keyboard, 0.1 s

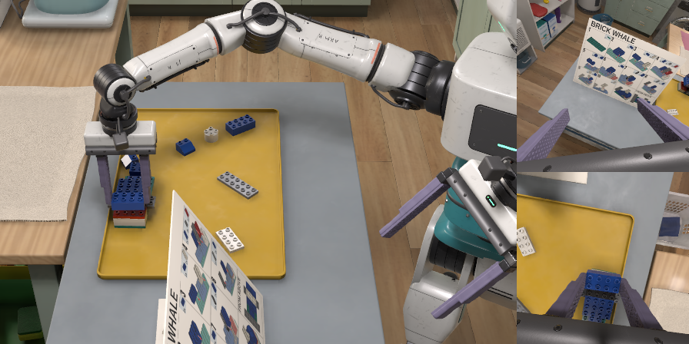R -248 1095 1292, 0 100 0, -100 0 -3, 62. L 228 862 860, -64 76 -7, -45 -30 84, 128. Base. Camera 1185, 0 62 78, 100 -1 0

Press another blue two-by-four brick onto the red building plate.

R> a1 w4 x10
